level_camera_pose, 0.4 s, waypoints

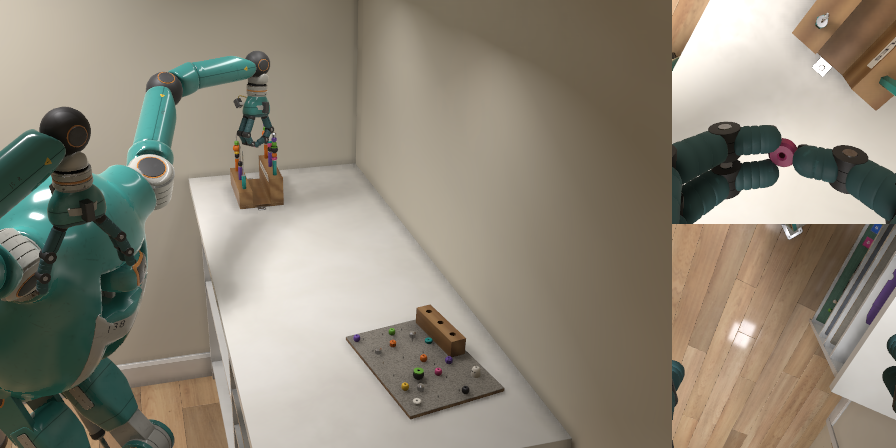R -402 606 1102, -1 100 0, 72 0 69, 126, tips 0 -75 146, 12 74 147, -12 74 147. L -228 759 2119, -4 99 -14, 63 13 77, 7, tips 0 14 128, 12 -10 131, -12 -10 131. Base. Camera 1772, 0 43 90, 100 0 0
R400651525499600500572500569126t500500500i500500500m500500500 L443690780496599486563513577007t500500500i500500500m500500500 B500500500

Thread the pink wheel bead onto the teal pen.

R399652525499600500572500569126 L432695790495599483540517590000t500497498i500502498m500502499
